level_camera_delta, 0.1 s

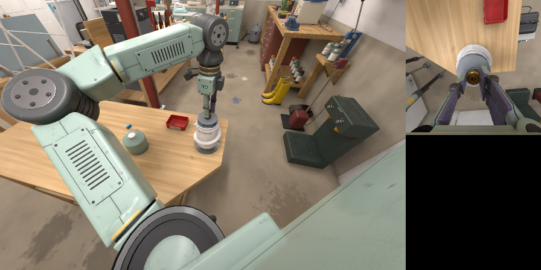R 20 331 418, 0 100 0, 34 0 94, 26. Base. Camera 548, 0 75 66, 100 0 0

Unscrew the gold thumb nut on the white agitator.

R500497501501468500496 B500500500
